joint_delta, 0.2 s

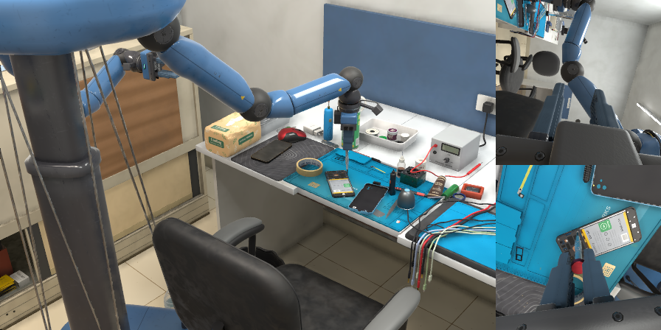R joints 55 38 61 0 -99 -147, 407 -687 881, 0 0 -100, -100 -3 0, 16. L joints -14 22 87 92 -96 19, 473 -112 1097, -35 -94 -1, -1 0 100, 35. Torso joints 686. Base. Camera -1325 -737 1774, 85 19 -49, 19 -98 -4

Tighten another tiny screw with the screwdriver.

R500501500500499345485 B500500500
